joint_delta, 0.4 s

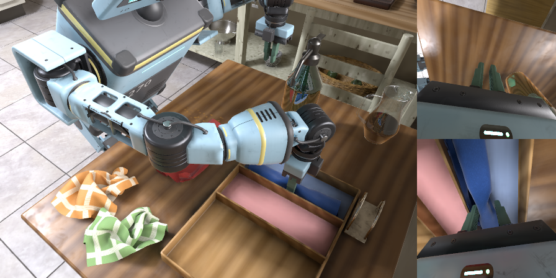R joints 121 1 -87 54 85 -91 -129, 628 -6 788, 0 -1 -100, -2 100 -1, 36. L joints 140 81 -85 138 -74 102 -31, 342 336 899, 0 1 -100, 100 0 0, 14. Torso joints 279. Base. Camera 751 -529 1446, -43 56 -71, 79 61 0

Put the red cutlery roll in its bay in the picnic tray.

R501500501502500498501500 B500500500
